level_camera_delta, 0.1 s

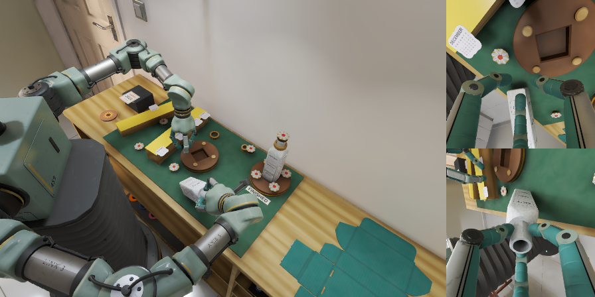R -24 703 417, -39 71 59, 8 67 -74, 23, tips 0 -19 146, 17 11 146, -17 11 146. L -125 764 674, 0 98 -19, 71 14 69, 30, tips 0 23 146, 20 -11 147, -20 -12 146. Base. Camera 898, 3 75 66, 100 -4 0

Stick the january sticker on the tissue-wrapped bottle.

R500500500500500500485t502513494i483490491m520490489 L499498545526470522500t500500501i500500500m499499500 B500500500
